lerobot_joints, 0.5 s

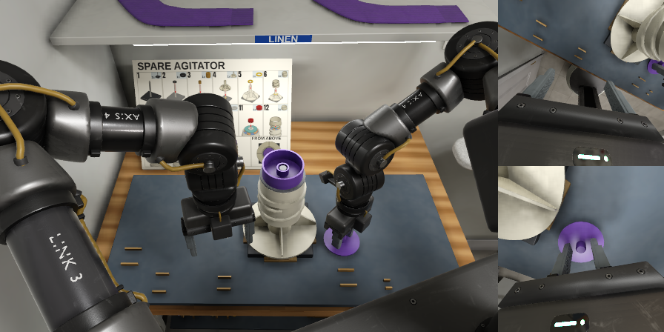R joints 100 15 -125 115 -56 -4 -19, 435 -138 33, 0 0 -100, 42 -91 0, 35. L joints 118 21 -113 126 -65 14 8, 420 150 193, 0 0 -100, -9 -100 0, 94. Torso joints 700. Base. Camera 27 221 814, 65 -22 -73, -34 -94 -2
{"right_j1.pos": 99.5, "right_j2.pos": 14.7, "right_j3.pos": -125.1, "right_j4.pos": 114.9, "right_j5.pos": -56.4, "right_j6.pos": -4.5, "right_j7.pos": -19.0, "right_grip.pos": 32, "left_j1.pos": 118.3, "left_j2.pos": 21.1, "left_j3.pos": -113.5, "left_j4.pos": 126.4, "left_j5.pos": -64.6, "left_j6.pos": 13.9, "left_j7.pos": 7.6, "left_grip.pos": 85, "t1.pos": 700.0, "forward.pos": 0.0, "left.pos": 0.0, "turn_left.pos": 0.0}

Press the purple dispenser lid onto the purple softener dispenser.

{"right_j1.pos": 101.4, "right_j2.pos": 15.1, "right_j3.pos": -124.1, "right_j4.pos": 116.2, "right_j5.pos": -57.3, "right_j6.pos": -3.0, "right_j7.pos": -18.0, "right_grip.pos": 7, "left_j1.pos": 118.4, "left_j2.pos": 21.1, "left_j3.pos": -113.4, "left_j4.pos": 126.5, "left_j5.pos": -64.6, "left_j6.pos": 13.9, "left_j7.pos": 7.7, "left_grip.pos": 85, "t1.pos": 700.1, "forward.pos": 0.1, "left.pos": 0.0, "turn_left.pos": 0.0}
